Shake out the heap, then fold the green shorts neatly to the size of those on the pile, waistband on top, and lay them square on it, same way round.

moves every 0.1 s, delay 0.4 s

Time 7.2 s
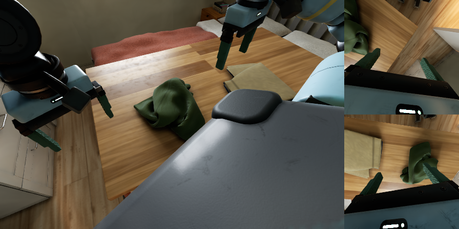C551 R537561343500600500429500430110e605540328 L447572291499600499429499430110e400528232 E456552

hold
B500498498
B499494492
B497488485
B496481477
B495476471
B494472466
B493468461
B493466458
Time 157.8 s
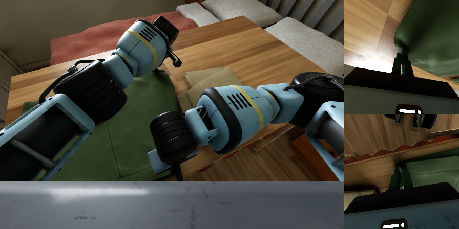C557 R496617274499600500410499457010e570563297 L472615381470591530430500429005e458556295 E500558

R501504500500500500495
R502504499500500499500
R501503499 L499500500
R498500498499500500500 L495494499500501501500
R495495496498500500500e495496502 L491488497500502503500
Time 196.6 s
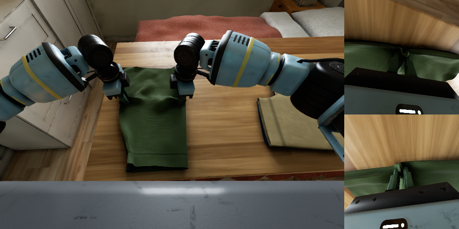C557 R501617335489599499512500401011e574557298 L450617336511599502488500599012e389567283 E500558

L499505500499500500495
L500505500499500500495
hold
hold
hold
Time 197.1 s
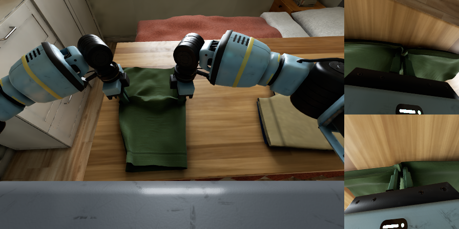C557 R501617335490600499512500401010e574557298 L450617336511599502489500599010e389567283 E500558

hold
R500496500500500501500 L499498499
R500490499 L499491498e496493500
R500484498499500502500 L500485499500500499500
R499481498499500502500e505489501 L500481499500500498500
R500478498500500502500 L500479498500500498500
R500478498500500502500 L500477498500500498500
R500477498499500502500 L500476498500499498500
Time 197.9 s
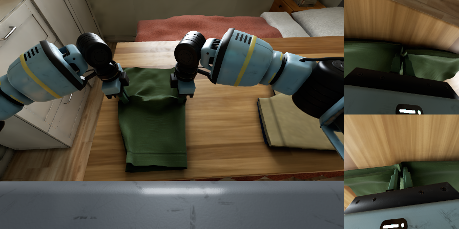C557 R501615335489599499512501401010e575556298 L450615336511599501489500599009e388565282 E500558

R499477498499500502500 L500477498
R500476498500500502500 L500477498500500498500
R500476498500500502500 L500476498
R500477498499500502500 L500477498500500498500
R500478498499501502500 L501477499
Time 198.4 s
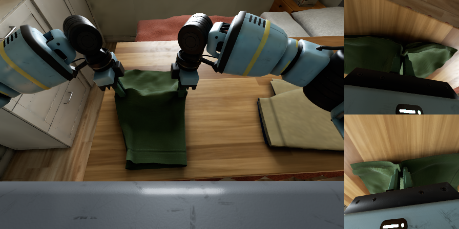C557 R501604334485599498512500401010e577550299 L450603335515599501488500599009e386561283 E500558

R500479498500501502500 L500479498500500498500
R499481498500500502500e503489500 L500480498e497489500
R499482498500500502500 L500482498500500498500
R500484498499500502500 L501485499
R500491499 L500491500
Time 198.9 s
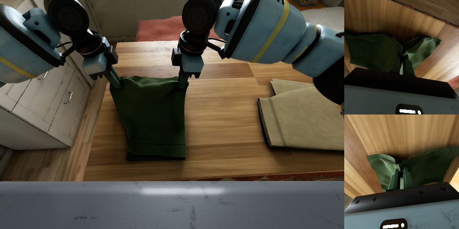C557 R501591333482598497512500401010e579546299 L450591334518598502488500599009e386557283 E500558

L500497500
hold
R500499500
hold
hold
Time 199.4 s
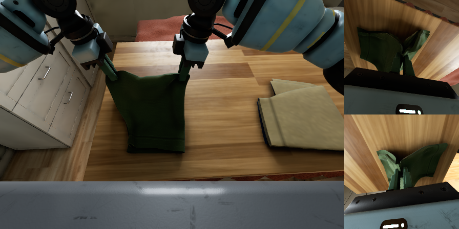C557 R501583332479598497512499401009e580542299 L450582333520598502488500599009e385553284 E500558

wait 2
R500493498501501500500 L500492498501501500500
R501485496501503501500 L501485495501503499500
R502479495500504501500 L501480494500504499500
R502478494500504501500 L501479494500504499500
R502477494500505501500 L501477494500504499500
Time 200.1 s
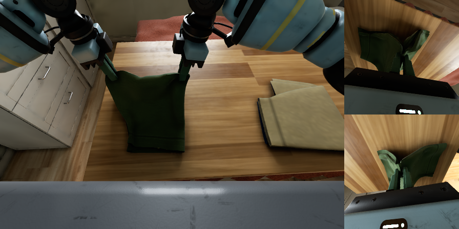C557 R501583332479598497512499401009e580541299 L450582333520598502488501599009e385553284 E500558

R503476493500505501500 L502476494500505499500
R503475492500505501500 L502475494500505499500e499482501
R504474492500505501500 L502475495500505499500e498477500
R504473492500505501500 L502473496500505498500e500479501
R505473492500505501500e506484496 L503473497500505498500e502480502
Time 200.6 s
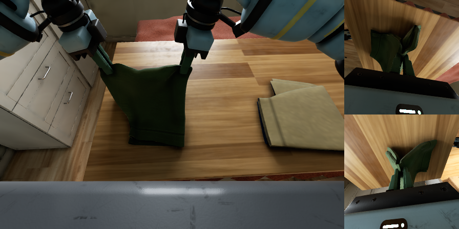C557 R502572329477597499505500400009e582537298 L451573330522598501495500600008e385549284 E500558

R505474492500505501500 L503474497500505499500e502478501
R505474492500505502500 L504474498500505500500e504473501
R505475492500504502500 L505475499500504500500e505475501
R507476492500504501500 L506477499500504500500e506479502
R507478492500503501500 L506478499500503500500e507482503
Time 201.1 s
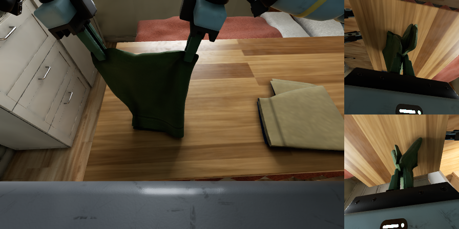C557 R504559325476597501496500400009e585530297 L452559328524597499504500600008e385539285 E500558

R506479492500503501500e504493497 L506479499500503501500e508480501
R506479493500503501500e505490496 L506479499501503500500e508481501
R506485494500503501500 L506485500500503500500e508488502
R503490497 L504489500e506494502
R501496499
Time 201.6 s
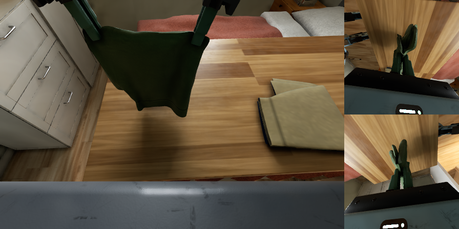C557 R508546321474597503488500401009e588523294 L455546327524597497511500599007e388527286 E500558

hold
hold
hold
hold
hold
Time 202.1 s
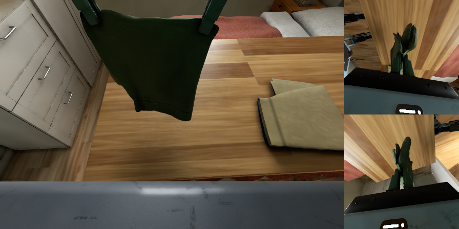C557 R510539319473596505484501401009e589520293 L457539327524597496515500599007e391521286 E500558

hold
E500487
E500464
E500442
E500437
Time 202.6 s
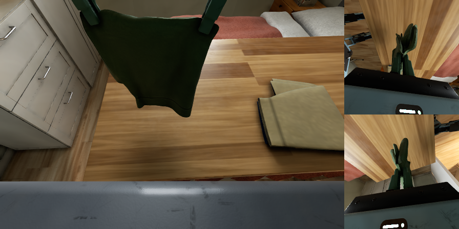C557 R510539319473596505484501401009e589520293 L457539327524597497515500599007e391521286 E500558

E500453
hold
hold
hold
hold
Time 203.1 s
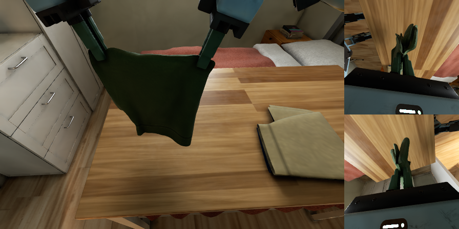C546 R510543316473596505484501401009e589524291 L457543324524597497515500599007e391525284 E500547

hold
hold
hold
hold
hold
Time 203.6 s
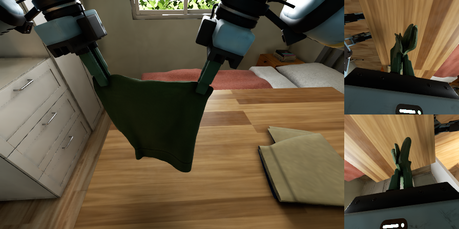C541 R509545315473596505485501401009e589526290 L457545323524597497515500599007e391527283 E500542

hold
hold
hold
hold
hold
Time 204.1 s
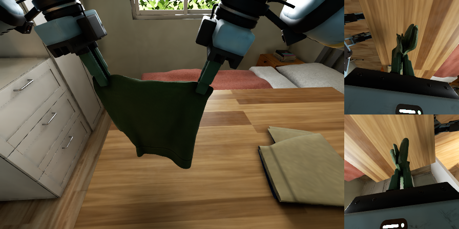C541 R509545315473596505485501401009e589526290 L457545323524597497515500599007e391527283 E500542

hold
hold
hold
hold
hold
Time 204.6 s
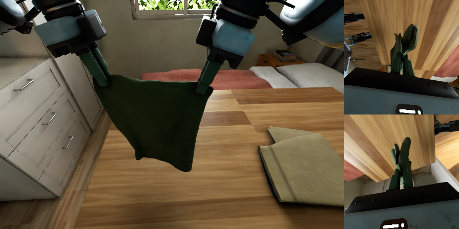C541 R509545315473596505485501401009e589526290 L457545323524597497515500599007e391527283 E500542

hold
hold
hold
hold
hold
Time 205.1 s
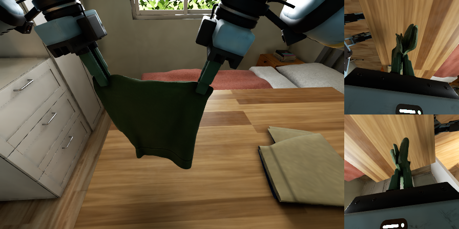C541 R509545315473596505485501401009e589526290 L457545323524597497515500599007e391527283 E500542

hold
hold
hold
hold
hold
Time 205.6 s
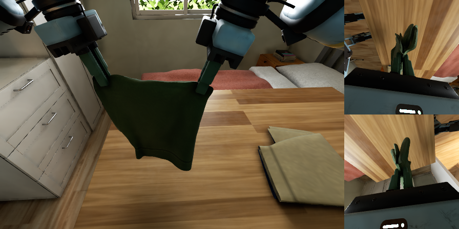C541 R509545315473596505485501401009e589526290 L457545323524597497515500599007e391527283 E500542

hold
hold
hold
hold
hold
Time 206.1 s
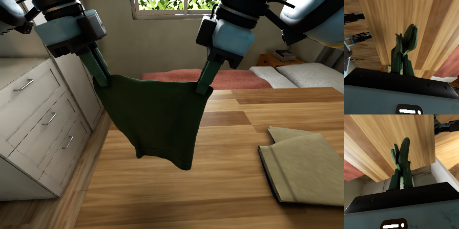C541 R509545315473596505485501401009e589526290 L457545323524597497515500599007e391527283 E500542

hold
hold
hold
hold
hold
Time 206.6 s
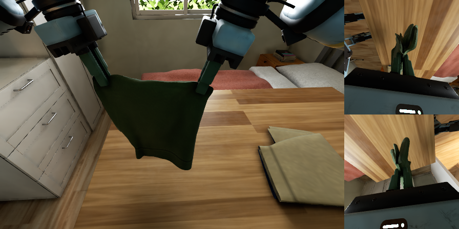C541 R509545315473596505485501401009e589526290 L457545323524597497515500599007e391527283 E500542

hold
hold
hold
hold
hold
B501498497
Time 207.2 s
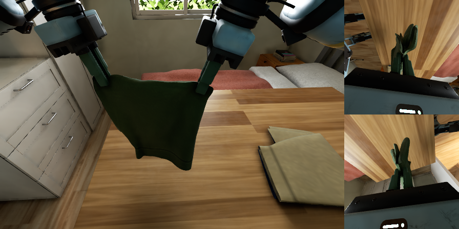C541 R509545315473596505485501401009e589526290 L457545323524597497515500599007e391527283 E500542

B502494489
B504489478
B506483467
B508478457
B509473448
B510469441
B511466435
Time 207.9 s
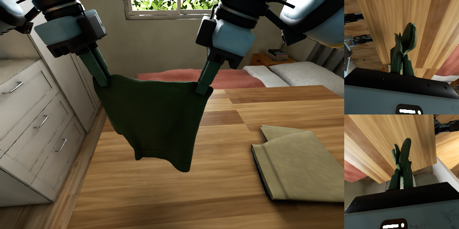C541 R510545315473596505484501401009e588526291 L457545323524597497515500599007e389527281 E500542

B511464431
B512463428
B512463428
B511463429
R500500499 B511465433
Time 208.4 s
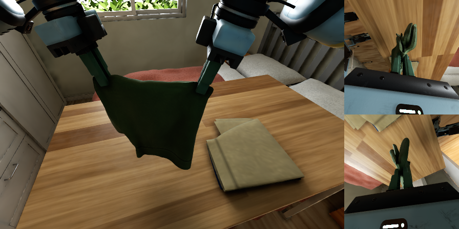C541 R510545315473596505484501401009e585526291 L457545323524597496515500599007e387527279 E500542

B510468438
B509471444
B508475451
B507480461
B506485471
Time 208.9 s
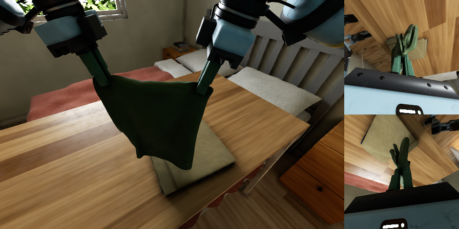C541 R509545315473596505485501401009e585526291 L457545323524597496515500599007e387527279 E500542

B504491482
B502496492
hold
hold
hold
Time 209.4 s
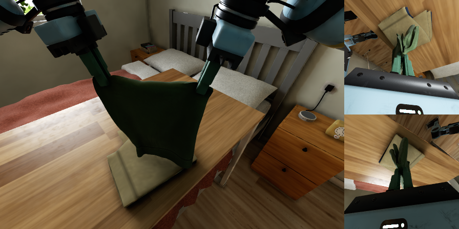C541 R509545315473596505485501401009e588526290 L457545323524597496515500599007e389527281 E500542

hold
hold
hold
hold
hold
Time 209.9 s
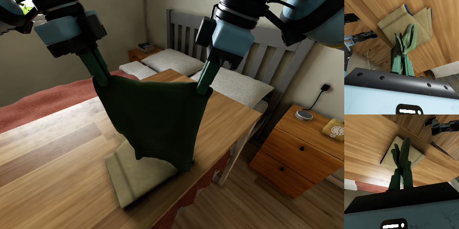C541 R510545315473596505485501401009e589526290 L457545323524597497515500599007e391527283 E500542

hold
hold
hold
hold
hold
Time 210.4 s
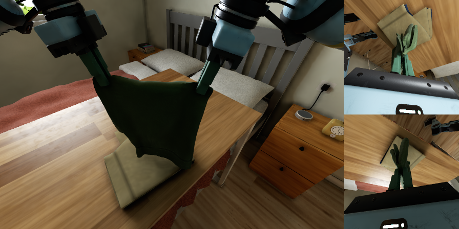C541 R510545315473596505485501401009e589526290 L457545323524597497515500599007e391527283 E500542

hold
R493500496499503500500 L496500500500503501500
R486500493498506500500 L492500501499506502500e498495497
R482501491498507500500 L489501502499508502500e498494497
R481501490498508500500 L489500502500508503500e499492497
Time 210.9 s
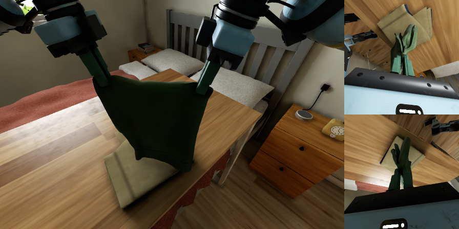C541 R510545315473596505485501401009e589526290 L457545323524597497515500599007e391527283 E500542

R480501489498508500500 L489501502500509503500e499492497
R480500488497509501500 L489501502499509503500e499490496
R479500488497509501500 L487501502499510503500e500488496
R477500488497509500500 L487500502499510504500e500487495
R476501488497510500500 L487501502499510504500e501488496
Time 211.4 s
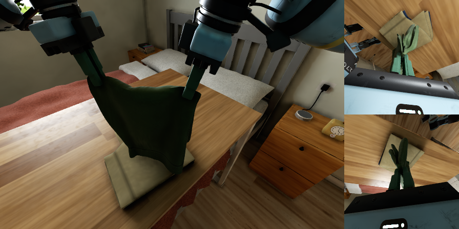C541 R502546311474596504473497404009e585525291 L453545324520598493527501596007e390525282 E500542

R476500487497510501500 L487500502499511503500e501489496
R476501487497510501500 L486501503499511504500e501490496
R475500487497511501500 L486501503500511504500e501490496
R475500487497511500500 L486500503500511504500e501492497
R476501487497510500500 L485501503499511504500e502493498
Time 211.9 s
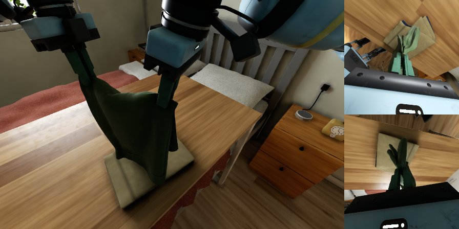C541 R490546304475597503457492410009e576521293 L446546325512598488544506590007e390519279 E500542

R476501487497510501500 L486501503499511504500e502492497
R476501487497510501500 L486501502499511503500e501494498
R477500487497510500500 L487500502499510503500
R477500488497510500500 L486500503499510504500e501496498
R478501489497509501500 L487501503499510504500e502493497
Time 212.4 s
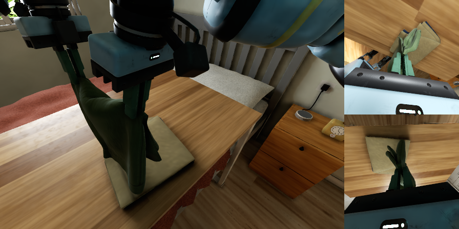C541 R477546297475597502440486421009e564518293 L438547327503599484561511579007e391514278 E500542

R479501489498509501500 L488500503500509503500e501494498
R480501489498509500500 L489501502499509503500
R481500489498508500500 L489500502499509503500
R482500490498507501500 L490501503500508503500
R485500492498506501500 L491500502500507503500
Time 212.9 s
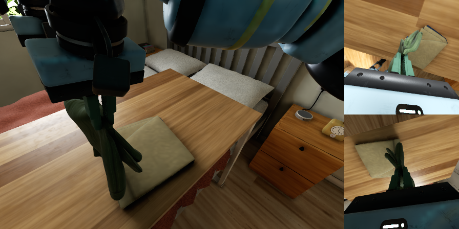C541 R465547290475597501427482434009e553515292 L431547328494598483573516566007e392511277 E500542

R491500495498504500500 L495500501
hold
L500500500
hold
hold
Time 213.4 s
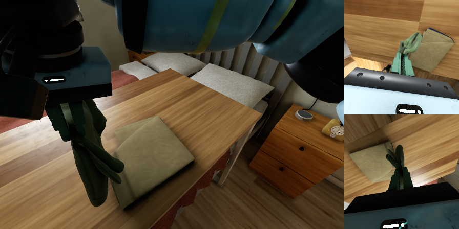C541 R455547285475597500419480445009e544513290 L426547329487598483581521555007e391511277 E500542

hold
hold
hold
E506503
E525514
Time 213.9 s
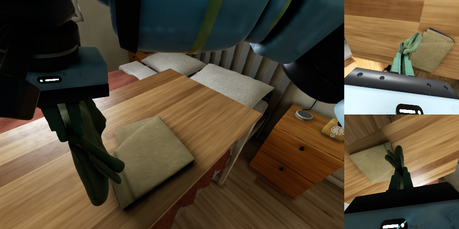C541 R455547285476597500418479446009e543513290 L425547329486598483581521555007e391511277 E500542

E551528
E569538
E565536
E543524
hold
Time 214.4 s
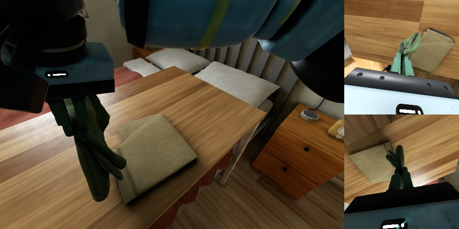C543 R458547287476597501416479450009e546513287 L431547333486598483584521550007e394511282 E503544

hold
hold
hold
hold
hold
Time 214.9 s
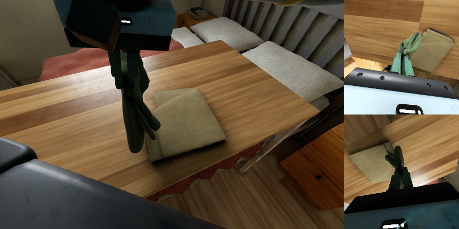C551 R475544297477597507406479473009e560510274 L460544348482598488594521527007e411507309 E518552

hold
hold
hold
hold
hold
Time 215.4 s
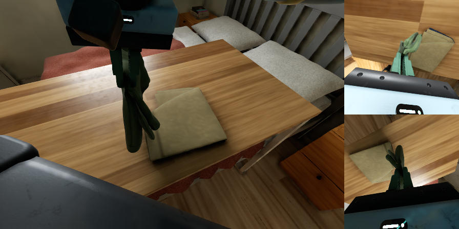C551 R475544297477597508406479474009e560510274 L461544348482598488594521527007e412507309 E518552

hold
hold
hold
hold
hold
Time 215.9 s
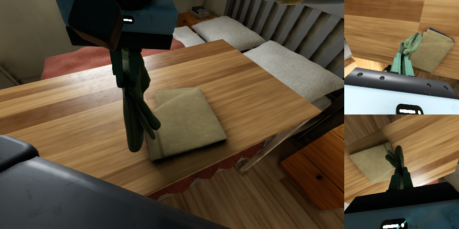C551 R475544297477597508406479474009e560510274 L461544348482598488594521527007e412507309 E518552

hold
hold
hold
hold
hold
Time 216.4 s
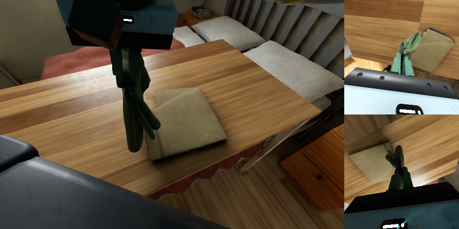C551 R475544297477597508406479474009e560510274 L461544348482598488594521527007e412507309 E518552

hold
hold
Re501496498
Re501491496
Re502486493
Re502484492
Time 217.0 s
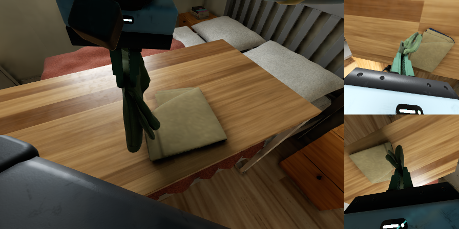C551 R475544297477597508406479474009e560510274 L461544348482598488594521527007e412507309 E518552

R493499498500500501500 L494500498500501501500
R485499495500500502500 L485500496
R479501493500500502500e488497499 L479500495499500502500
R478501494500500502500e487493497 L478500494499500502500e485498494
R481501495500500503500e489492497 L481501494499501503500e487497493
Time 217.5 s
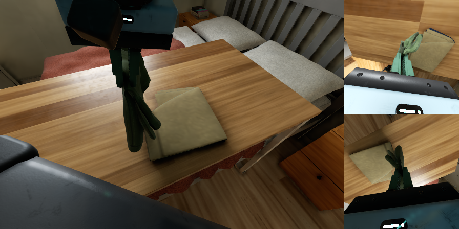C551 R475544297477597508406479474009e560504272 L460544348482598488594521527007e412508309 E518552

R485501495500500503500e492494497 L484501495499500503500e489497494
R490503496499500503500e496498499 L490502497499500503500e494498497
R494504498499500504500 L494504499499500503500e499497498
R498509500499500504500 L498510500499500504500
R501515500499500504500 L501515500499501504500
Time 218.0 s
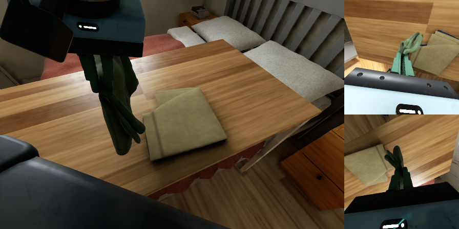C551 R465544294473596507407475474009e554502271 L450544345478597486593525525007e404507306 E518552

R502520501499500504500 L503520501499501504500
R504522501499500504500 L503523501499500504500
R506522502499500503500 L506522501499500504500e508503504
R508519502499499503500 L508519502500500504500e512497503
R511517503499500504500 L511516503500500503500e516497504
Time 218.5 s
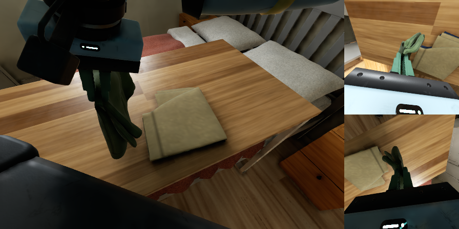C551 R462549293466594505409469475009e555504272 L448549344472595485592531525007e403507306 E518552

R514516503499500504500e520511501 L514515504499500503500e518502506
R517516504499500503500e521511500 L516515504499500504500e522504508
R518514505499500503500e521512500 L517514505499500504500
R518512505499500504500e523513499 L518513505499500503500
R518510504499500503500 L518510504499500503500
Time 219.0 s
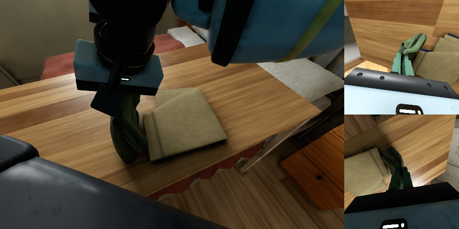C551 R467560294460591504411462475009e563511274 L452560346466592483589538525007e409509309 E518552

R518509504499500502500 L519508504500501503500
R519508505499500502500 L519508505500501502500
R520507506499500503500 L519507505500500502500
R520506505 L520506505499500503500
R520506505500499502500 L520506505
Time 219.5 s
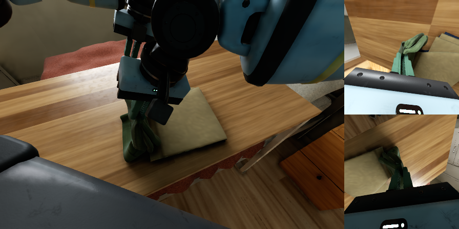C551 R476567297455589502413456476009e574518274 L462567348460590481587544524007e421512313 E518552

R520506505499499502500 L520507505500500502500
R519507505499500502500 L518507505500500502500
R518507505499500502500 L518507505500500503500
R517508504500500502500e516508493 L517507505
R516508504500500502500e514505493 L516508504500500502500
